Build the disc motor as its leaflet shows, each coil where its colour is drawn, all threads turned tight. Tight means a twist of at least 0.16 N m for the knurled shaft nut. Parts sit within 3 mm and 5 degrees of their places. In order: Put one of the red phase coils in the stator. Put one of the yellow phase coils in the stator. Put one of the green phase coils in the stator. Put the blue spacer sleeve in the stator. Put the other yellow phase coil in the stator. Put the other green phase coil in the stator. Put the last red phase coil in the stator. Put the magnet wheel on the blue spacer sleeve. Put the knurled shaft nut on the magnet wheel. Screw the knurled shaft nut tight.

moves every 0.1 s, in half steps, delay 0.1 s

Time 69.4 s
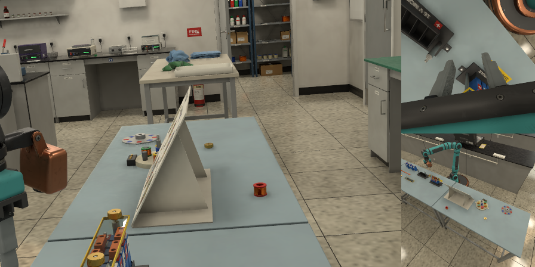C513 R426575407500600500417500555044

B493463499
B493468500
B494472500
B495476500
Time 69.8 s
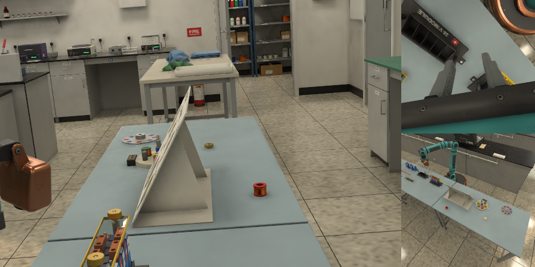C513 R425575392500600500417500555044

B497479500
B497484500
B498489500
B498493500
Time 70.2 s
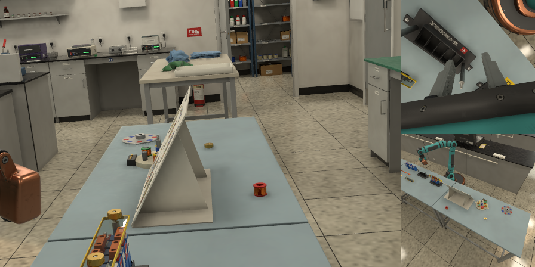C513 R424575383500600500417500556044

hold
hold
hold
hold
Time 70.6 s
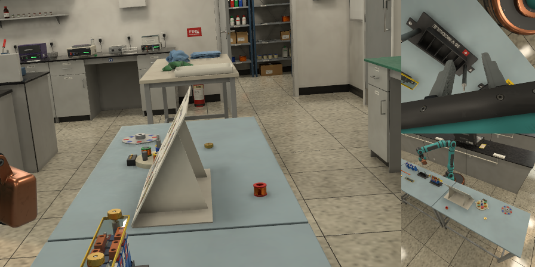C513 R424575382500600500417500556044

hold
R503480509503496497511
R508462520506494497500
R523444547509490494500
R537438573513488493500
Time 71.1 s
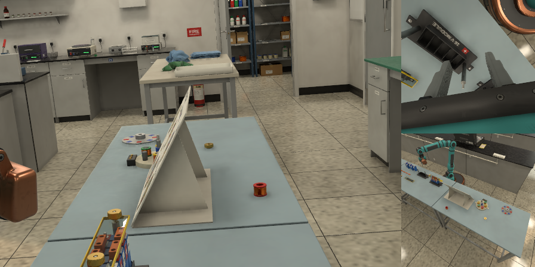C513 R425572384501600502416500554055

R552440597514486492500
R561446614514484492500
R568454624514484492500
R567462630514484492500
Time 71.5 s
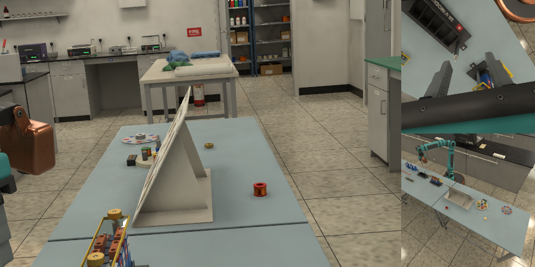C513 R433562400505600508412500547055

R569468631516486493500
R567472632516486493500
R570478633514488495500
R569480634514488495500
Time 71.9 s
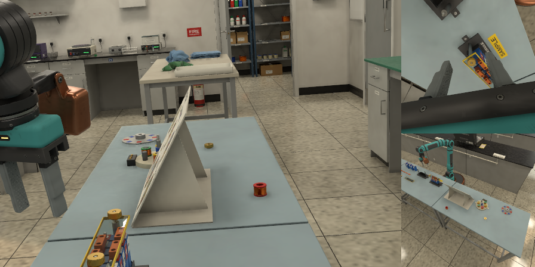C513 R445557421507598516408500539055

R569484634514488495500
R569486634514486495500
R570488633514488495500
R570490633514488495500
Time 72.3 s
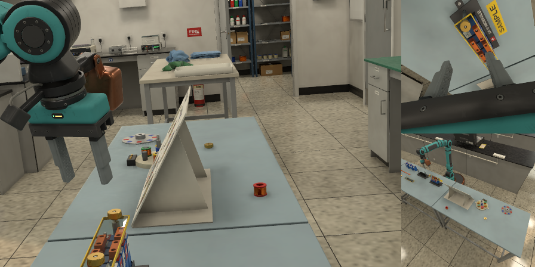C513 R457555442508597523406500533055

R570494633516488496500
R569496634516488496500
R569500634516488496500
R570500635516488496500
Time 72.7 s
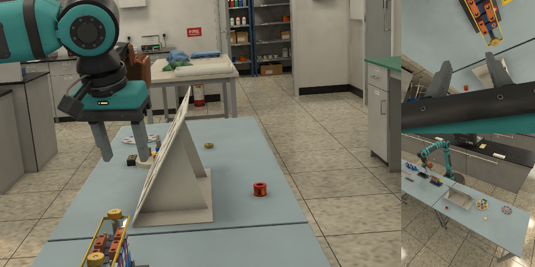C513 R468554464508595531404500526055

R569502634514488497500
R570506633514488497500
R570508633514488497500
R569510631516488496500
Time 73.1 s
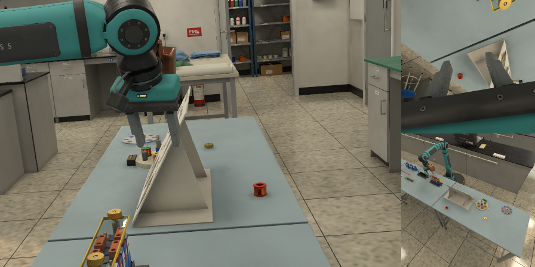C513 R480555485507592538402499520055

R569512631516488496500
R569516631514488497500
R569518631514488497500
R569522631514488497500
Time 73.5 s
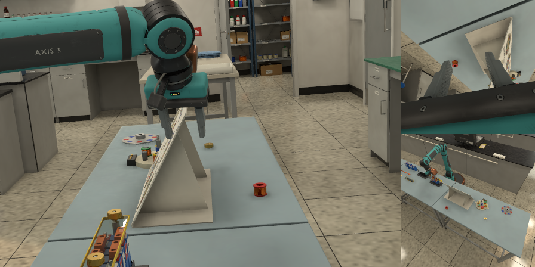C513 R492557507505589545401500513055

R567526630514488497500
R566528628514488497500
R567534627516486499500
R566538625516486499500
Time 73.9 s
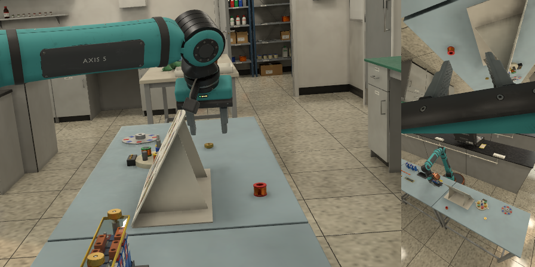C513 R503562528503586552400500506055

R565544624516486499500
R563548623516488499500
R562556618516488499500
R559562615516488502500
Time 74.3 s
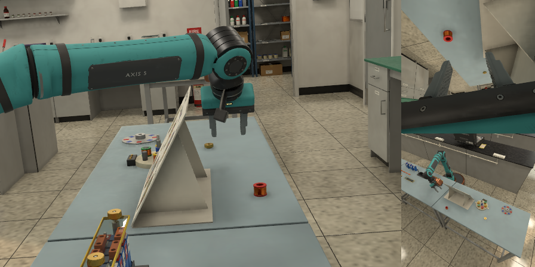C513 R514569549499581558400500498055

R558574608516486502500
R554582601516486502500
R547594591517486500500
R538604580517486500500
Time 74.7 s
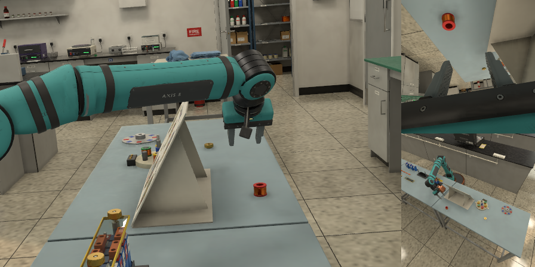C513 R523582567493576564401499490055

R527610560516488502500
R519608543514488503500
R510588524511490503500
R504566510
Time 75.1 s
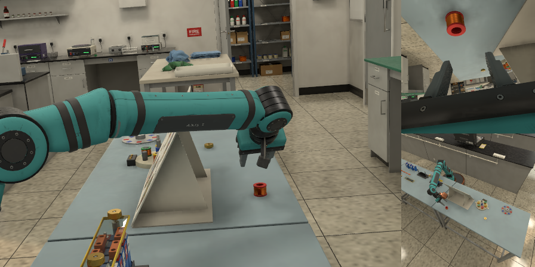C513 R528600577487571570402500483055

R500536503506496500500
R499516499
hold
hold
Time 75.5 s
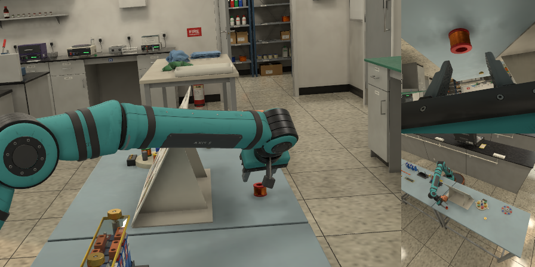C513 R529607578485568572402500480055

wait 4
R499494496
hold
hold
hold
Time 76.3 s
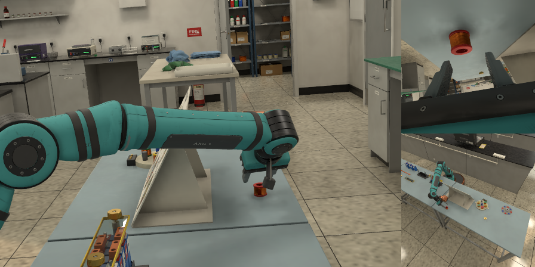C513 R529607578485568572402500480055

hold
R501504504
R505514511
R507528513
R506538509
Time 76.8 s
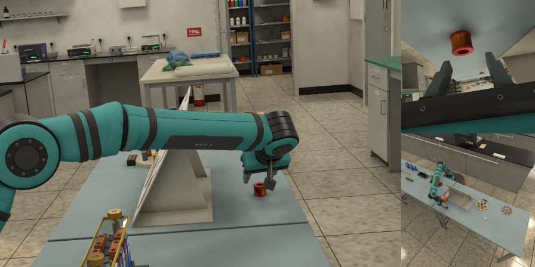C513 R530609579485568571402500480055

R501536501
R499530499
R499516499
R499506499
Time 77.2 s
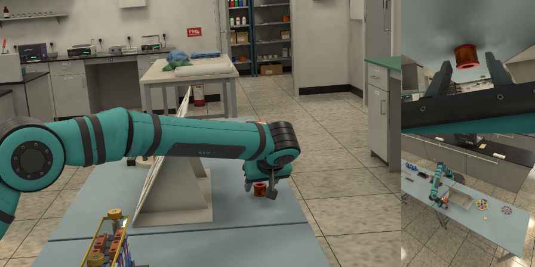C513 R530615580485568572402500480055

hold
R499498499500500500460
R499496499500500500460
R499496499500500500460
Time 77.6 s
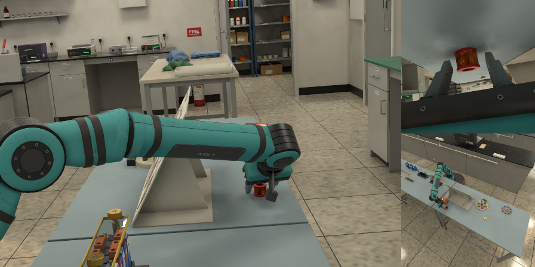C513 R530615580485568572402500480034

R497496497500500500466
hold
hold
R497476497
R497452497501498499500
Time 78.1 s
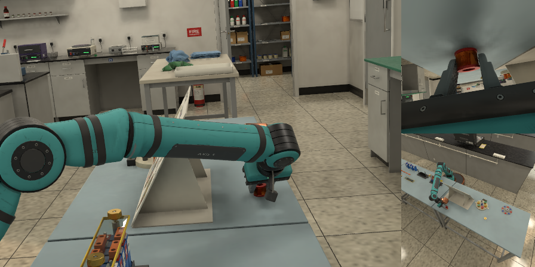C513 R530615580485568571402499480034

R492418497501496499500
R486392494501492499500
R477372494500488500500
R470358495500486500500
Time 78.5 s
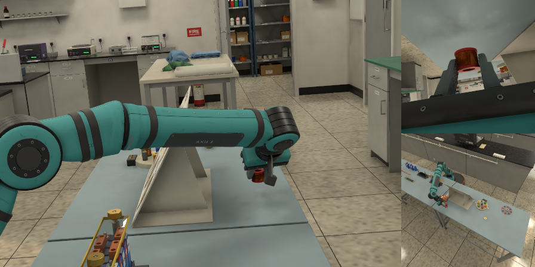C513 R528600579483568571403500477034

R463354499500484500500
R456354506500486500500
R450358512500488500500
R446360519501490501500
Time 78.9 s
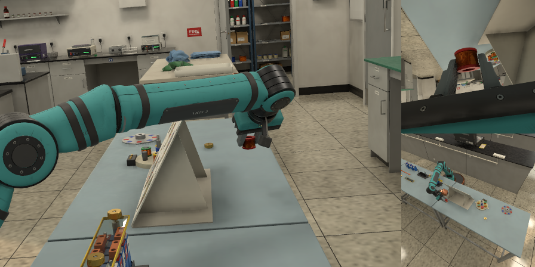C513 R522577580478569569405500469034

R439366526
R436370534
R427380546500502500500
R421386557500506500500
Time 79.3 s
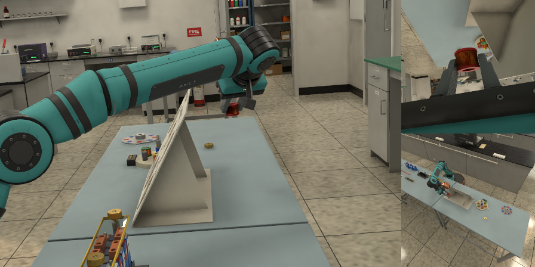C513 R512556586476569569406500467034

R416400565500512500500
R411412575503516500500
R407430585501522499500
R404448593501528499500
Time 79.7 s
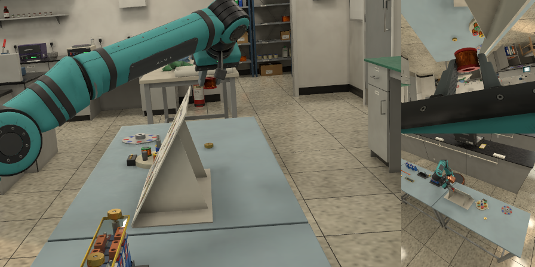C513 R498541598481569570403500475034

R405468600501532499500
R405484603501536499500
R409504605501538499500
R412520605501540499500
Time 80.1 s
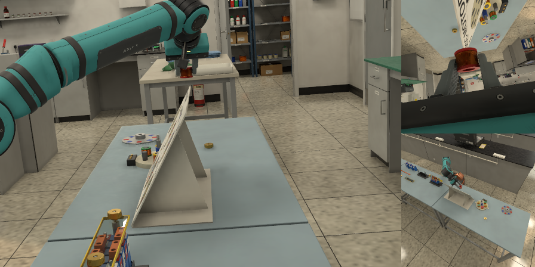C513 R483538615495569572400500493034

R415534602501542499500
R418546602501542499500
R422558598501542499500
R426570597501542499500
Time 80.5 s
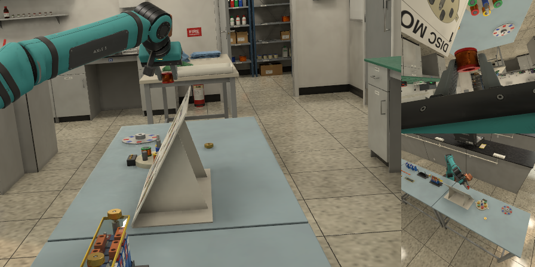C513 R470545632512569572401500517034

R432580591501540499500
R435586588501540499500
R438594583501538499500
R442600578500538500500
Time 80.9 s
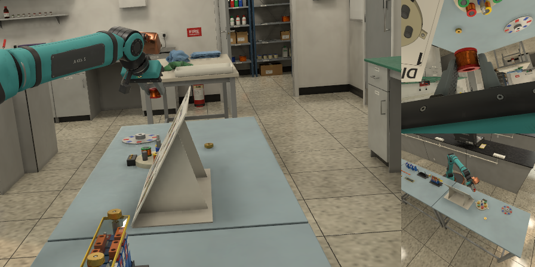C513 R460559647528568567408500539034

R447608574500536500500
R451610570500536500500
R455616566501534499500
R458618557501530499500
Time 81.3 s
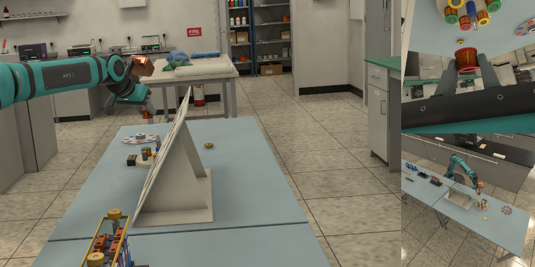C513 R452578660541569560418500557034

R465618550501526499500
R471608539500522500500
R480590525500516500500
R487564515500510500500
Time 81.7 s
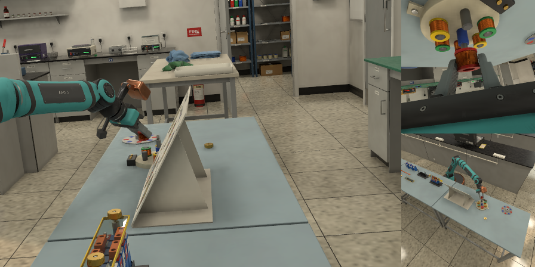C513 R447597667549568554426500568034

R494536506
R496516501
hold
hold
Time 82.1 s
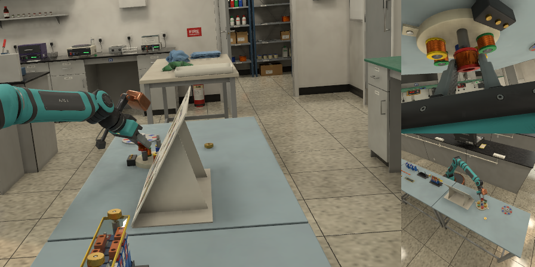C513 R446602668550568553428500569034

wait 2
R501502499
R501510499
R501518499
R499522499
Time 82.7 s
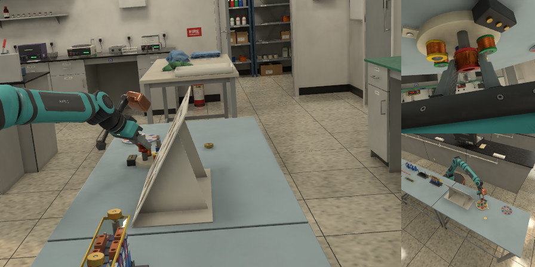C513 R447604668550568553428500569034

R499528499
R497534497
R497530497
R497524497
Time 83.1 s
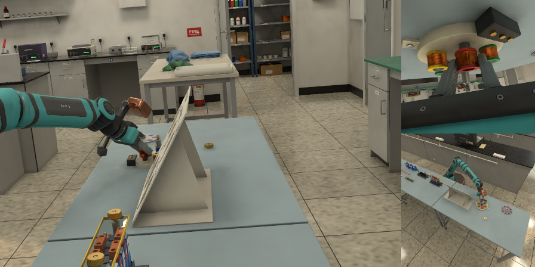C513 R447609668550568553428500569034

hold
hold
R497500497
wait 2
R497500497500500500510
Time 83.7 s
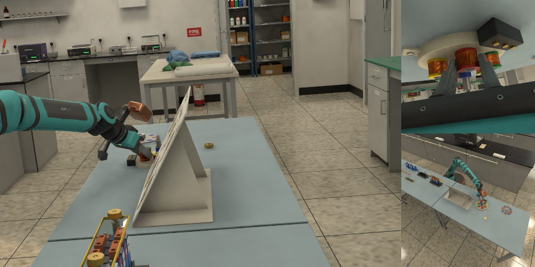C513 R447611668550568553428500569034

hold
hold
hold
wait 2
R499476499
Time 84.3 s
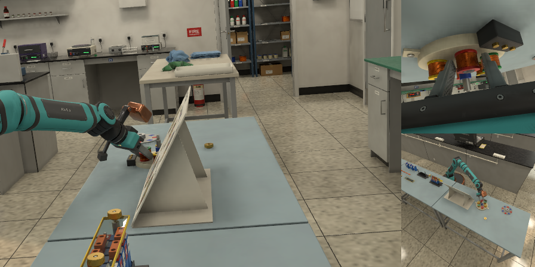C513 R447611668550568553428500569044

R499456499499500501500
R497432494491502508500
R495420489483502517500
R488418479473500526500
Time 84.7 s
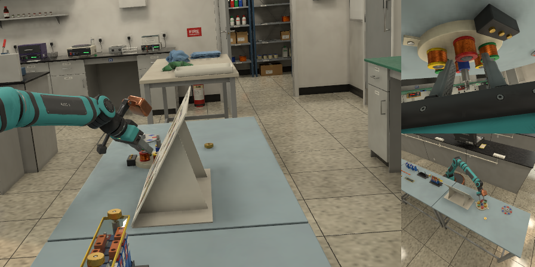C513 R447603668548572550428500570044

R479422467468498531500
R471430453466498533500
R465438442464500535500
R464446432463500533500
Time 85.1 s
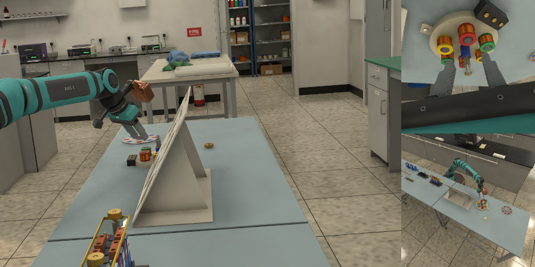C513 R443592662534587536428500569044

R463458427461500535500
R460468424461500535500
R459476423463500536500
R460482427464500535500
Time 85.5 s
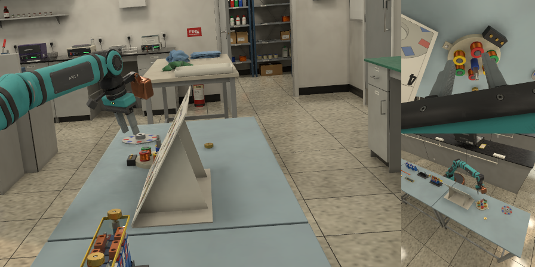C513 R437586650515597516428500569044

R466486436466500533500
R477492456473500524500
hold
hold
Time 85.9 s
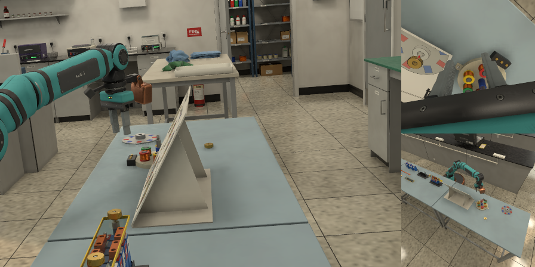C513 R432585642501600501428500569044

hold
R499498496
hold
B500502500
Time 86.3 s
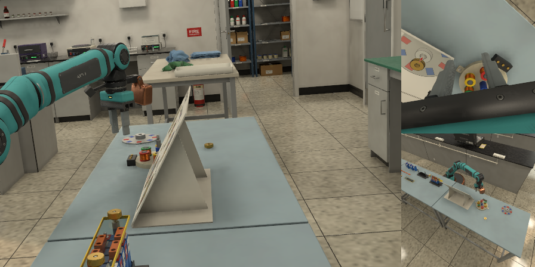C513 R432585642500600500428500569044

B501507500
B502516500
B503525500
B504534500
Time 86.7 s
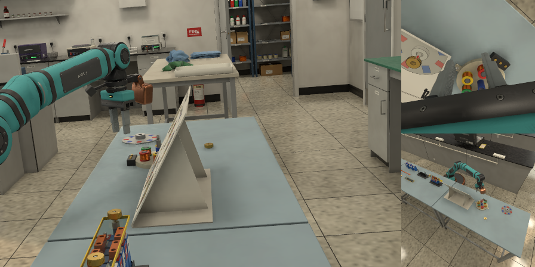C513 R432585648500600500428500569044

B505541500
B506548501
B507554501
B508559501
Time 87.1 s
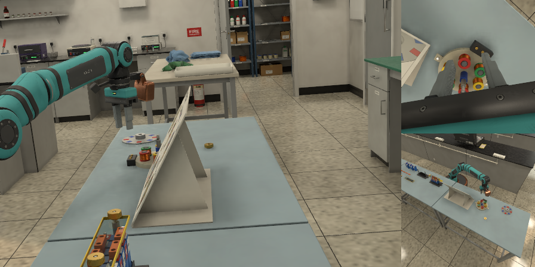C513 R432585667500600500428500569044

B508563500
B508567500
B509569500
B509570501
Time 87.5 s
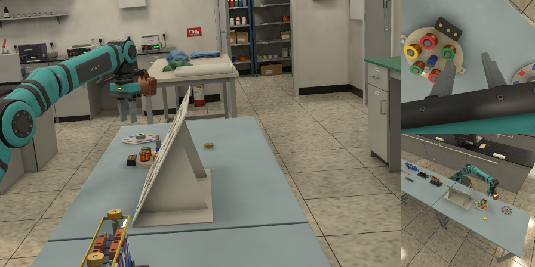C513 R432585695500600500428500569044

B509570501
B508569501
B508566501
B508562500
